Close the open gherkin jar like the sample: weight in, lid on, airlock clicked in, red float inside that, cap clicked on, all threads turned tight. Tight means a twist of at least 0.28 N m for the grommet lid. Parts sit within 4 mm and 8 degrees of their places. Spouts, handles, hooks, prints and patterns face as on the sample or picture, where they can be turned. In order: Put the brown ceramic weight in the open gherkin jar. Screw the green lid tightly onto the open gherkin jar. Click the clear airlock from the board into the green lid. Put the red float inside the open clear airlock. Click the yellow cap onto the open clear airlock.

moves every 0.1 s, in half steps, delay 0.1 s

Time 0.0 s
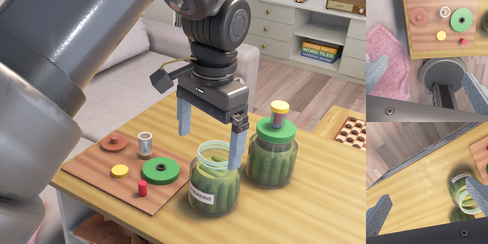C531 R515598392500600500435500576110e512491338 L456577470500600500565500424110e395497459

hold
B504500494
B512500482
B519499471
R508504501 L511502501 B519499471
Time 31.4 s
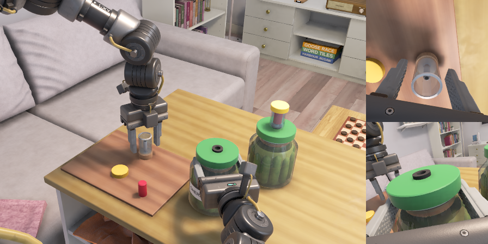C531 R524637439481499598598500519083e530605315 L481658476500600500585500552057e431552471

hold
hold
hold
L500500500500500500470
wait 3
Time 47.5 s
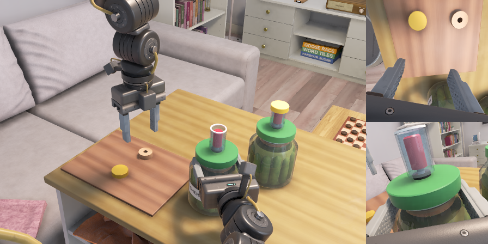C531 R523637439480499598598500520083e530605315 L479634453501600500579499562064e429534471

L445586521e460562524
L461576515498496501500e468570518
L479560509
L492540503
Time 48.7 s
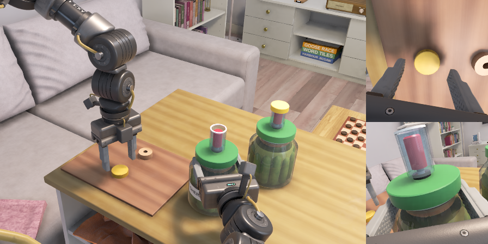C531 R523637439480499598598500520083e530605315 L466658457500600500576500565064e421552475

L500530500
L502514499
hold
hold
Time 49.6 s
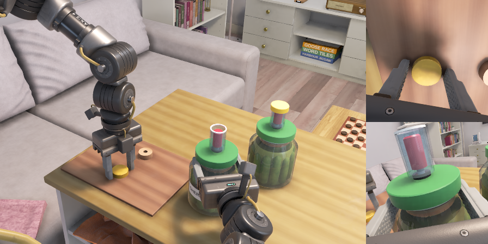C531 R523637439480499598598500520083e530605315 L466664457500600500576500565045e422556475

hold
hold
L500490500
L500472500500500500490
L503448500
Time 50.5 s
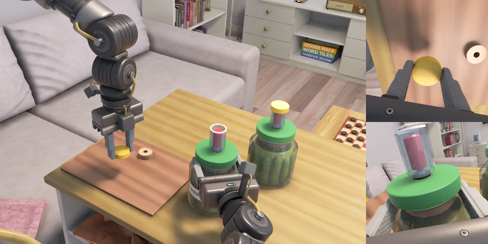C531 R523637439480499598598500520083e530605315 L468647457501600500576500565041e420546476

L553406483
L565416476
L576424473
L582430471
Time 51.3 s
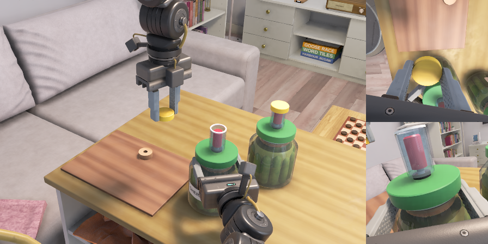C531 R523637439480499598598500520083e530605315 L497614447500600499576500565041e439526463

L586442470e568450421
L587450472502500499500
L583468473
L568498477
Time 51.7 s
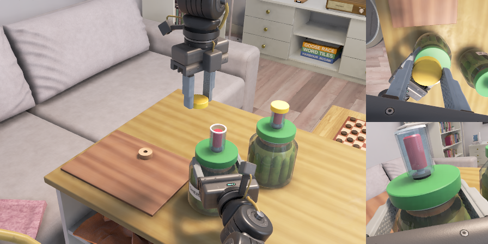C531 R523637439480499598598500520083e530605315 L515603440500600500576500565041e453517447

L549530484
L531548491
L514550499
L504536499
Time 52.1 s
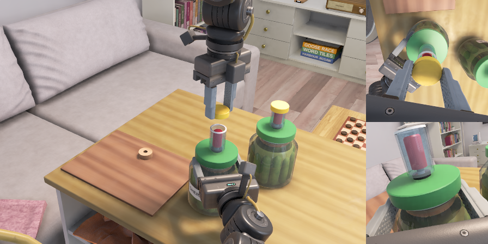C531 R523637439480499598598500520083e530605315 L524609437500600500576500565041e463522437

L500518503
hold
hold
hold
L502514499
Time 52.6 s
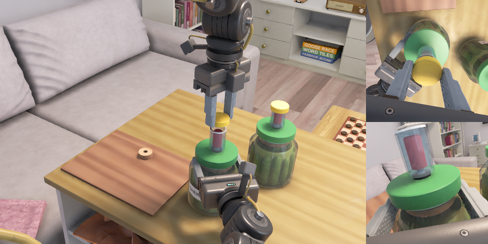C531 R523637439480499598598500520083e530605315 L524612437500600500576500565041e464525438

L502526499
L500532500
L501528502
L500528500
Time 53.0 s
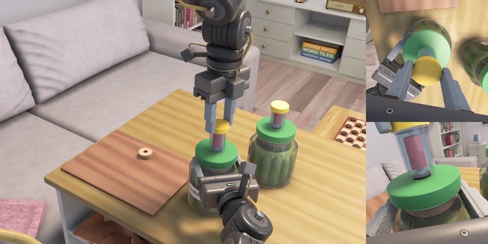C531 R523637439480499598598500520083e530605315 L524616437500600500576500565041e464528438

L501536502
L500538503
L500536503
hold
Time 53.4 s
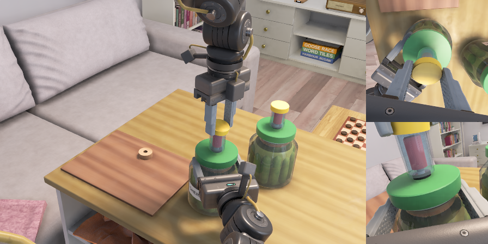C531 R523637438480499598598500520083e530605315 L524617437500600500576500565041e465529437

hold
L500512503
L500500503
L500496503
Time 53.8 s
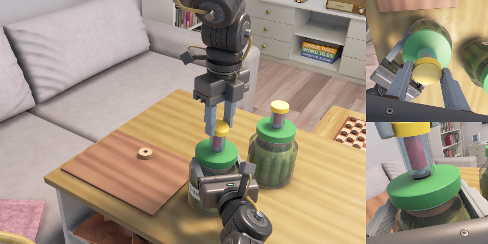C531 R523637438480499598598500520083e530605315 L524617437501600500576499565041e465529438

hold
hold
L501478502
L501460502
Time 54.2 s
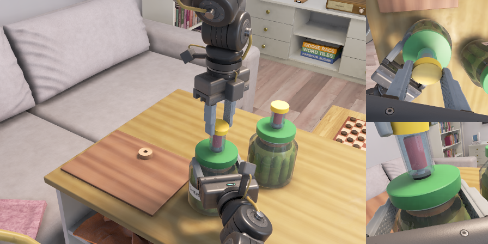C531 R523637438480499598598500520083e530605315 L524617437500600500576500565041e464528438

L501464502
hold
hold
hold
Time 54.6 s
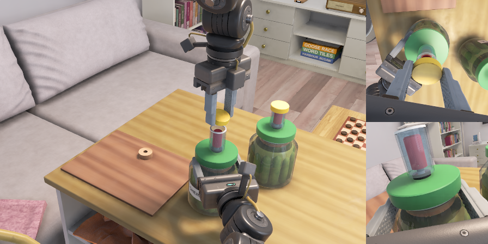C531 R523637438480499598598500520083e530605315 L524611437500600500576500565041e464524437

hold
L500508500497500500500
L500514497495500497500
L502518499493500495500
L502518499492500493500
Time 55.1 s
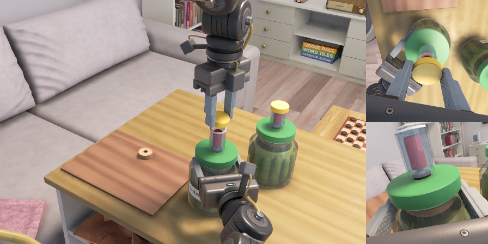C531 R523637438480499598598500520083e530605315 L524612437501600498576500565041e463525439

L501516502492500493500
L501514502492500493500
L501510502
L500508503498500497500
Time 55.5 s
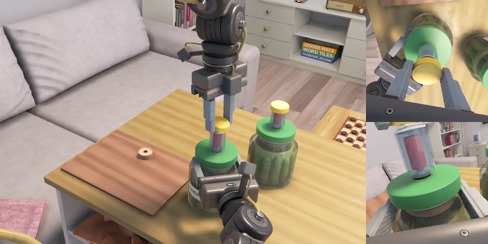C531 R523637438480499598598500520083e530605315 L524615436506600493576500565041e460528443

L500506503496500495500
L500506503493500495500
L500506503489500493500
L500508500488500491500
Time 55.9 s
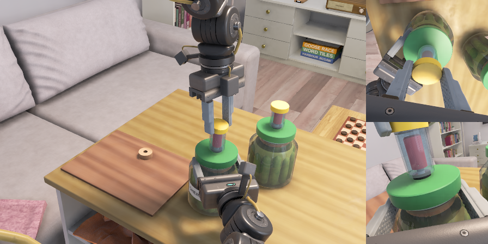C531 R523637438480499598598500520083e530605315 L524617437509599490576500565041e458529447

L500512500488500491500
L501516502491500492500
L501520502
L500528500
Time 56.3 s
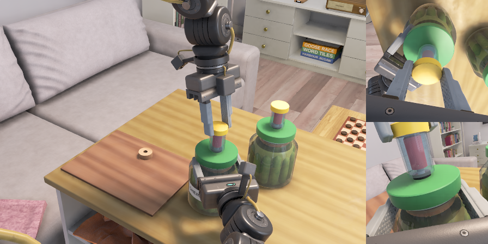C531 R523637438480499598598500520083e530605315 L524618437515597483576500565041e454532452

L500530500
hold
hold
L498514501
L498500501
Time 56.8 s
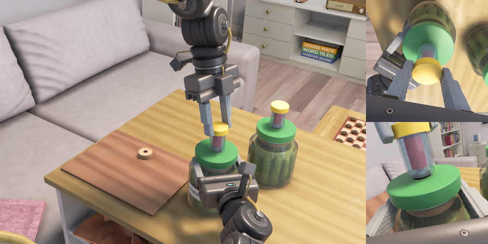C531 R523637438480499598598500520083e530605315 L524618437517597483576498565041e453532453

L500498500
L501498502
hold
hold
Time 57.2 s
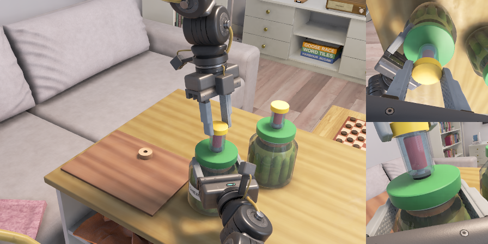C531 R523637438480499598598500520083e530605315 L524617437515597482576500565041e453532453

L501490502501500502500
L501480502502500503500
L503470500509500508500
L500472500514500512500
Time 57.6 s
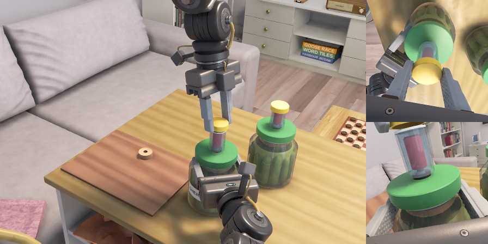C531 R523637438480499598598500520083e530605315 L524615437514598484576500565041e454530452

L502482499513500510500
hold
hold
hold
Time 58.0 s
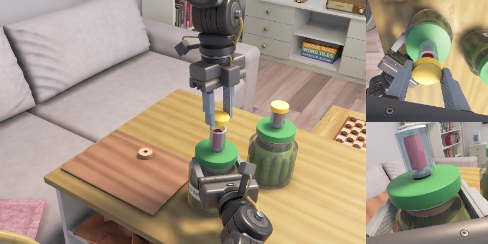C531 R523637438480499598598500520083e530605315 L524611436509599491576500565041e458526446

hold
hold
L503502500
L503504500
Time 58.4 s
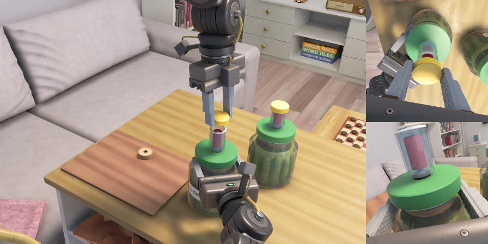C531 R523637438480499598598500520083e530605315 L524611437509599491576499565041e457526446

hold
hold
hold
L500510500
L502520499501500502500
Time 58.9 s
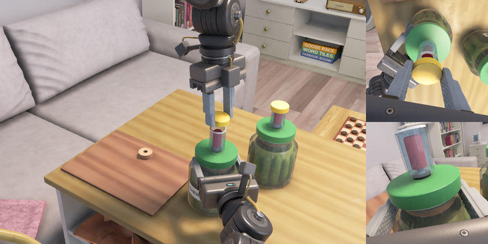C531 R523637438480499598598500520083e530605315 L524612437509599491576499565041e458526446

L503524500
L503520500
L501514502
L500510503
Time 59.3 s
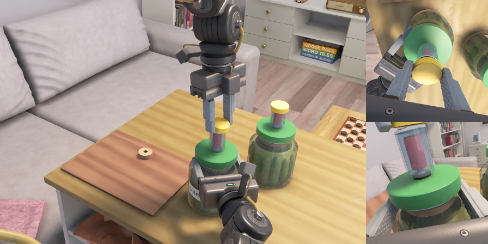C531 R523637438480499598598500520083e530605315 L524616436508599491576500565041e459528446

L500506503497500500500
L500504503495500497500
L500506500491500492500
L500508500489500489500
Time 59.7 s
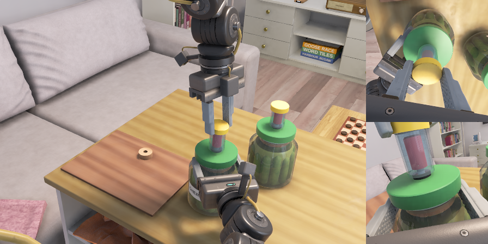C531 R523637438480499598598500520083e530605315 L524617437510599489576500565041e458529447

L501512502488500491500
L503516500491500495500
L503524500
L500534500
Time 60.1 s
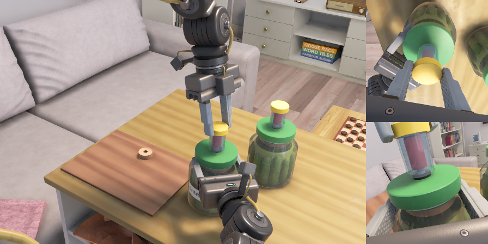C531 R523637438480499598598500520083e530605315 L524618437516597482576499565041e454532452

L500538500
L501542502500500503500
hold
hold
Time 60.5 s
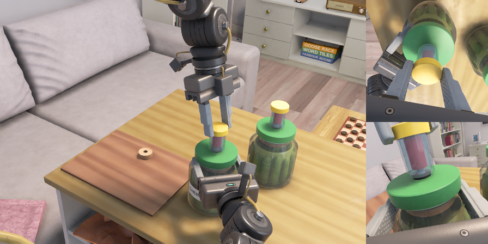C531 R523637438480499598598500520083e530605315 L524618437517597482576499565041e453533453

L501520502
L501502502
L503500500
L503498500
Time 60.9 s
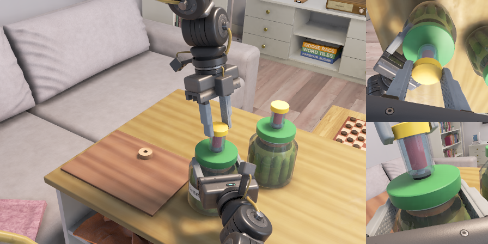C531 R523637438480499598598500520083e530605315 L524618437517597482576499565041e453532453

hold
hold
R503504500499500498527 L500498500500500503523
hold
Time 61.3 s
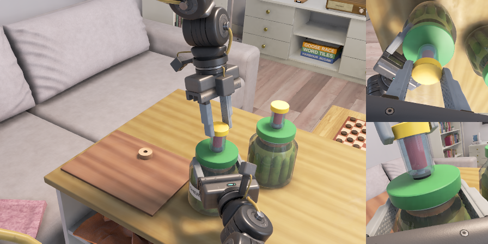C531 R523637438480499598598500520083e530605315 L524618437516597483576499565041e453532453

hold
hold
hold
hold
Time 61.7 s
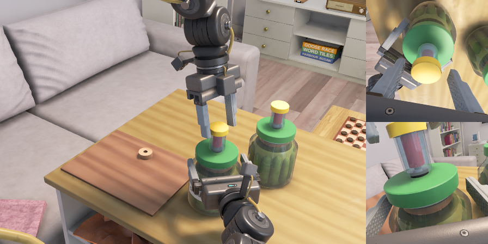C531 R524638438480500598598500520110e530605315 L524618437516597482576500565064e453532453

R503496490 L499492498
R506496472 L499478498
R511494446 L500456500
R517494418 L500434503
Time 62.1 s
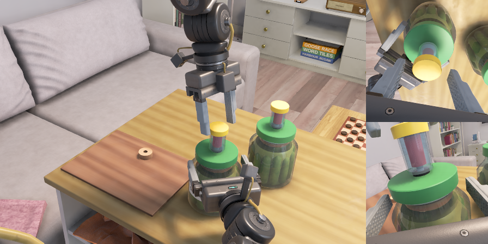C531 R524637435480500598598500520110e532605313 L524615437515597482576500565064e453531453

R518490404e540482412 L494428512
R519486401 L487436528
R516484416 L477454549
R512490437 L472470565
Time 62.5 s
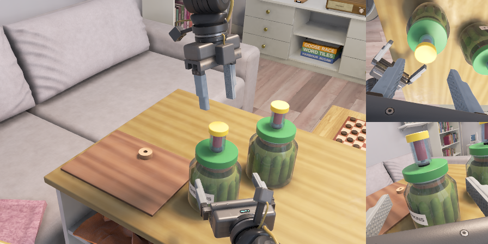C531 R528635416481500598598499519110e539602296 L522602440515597482576500565064e450522453

R507492464 L473484562
L477492549
L488496530
L494498512
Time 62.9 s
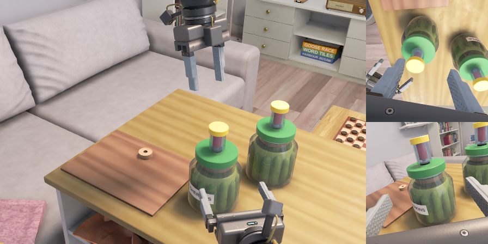C531 R530634409480500598598499520110e542600287 L517598452515597482576500565064e445519456

hold
hold
R499500498
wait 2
L499498498
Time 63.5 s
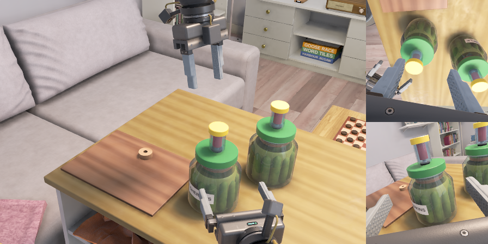C531 R530634409480500598598499520110e542600287 L517598453515597482576500565064e444519457

hold
hold
hold
hold
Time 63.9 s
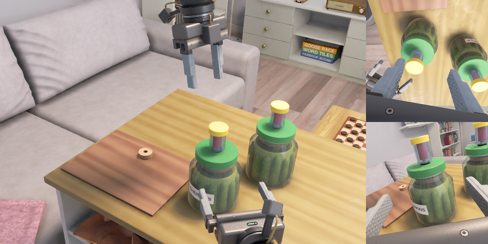C531 R530634409480500598598499520110e542600287 L517598452515597482576500565064e444519457

hold
hold
hold
hold
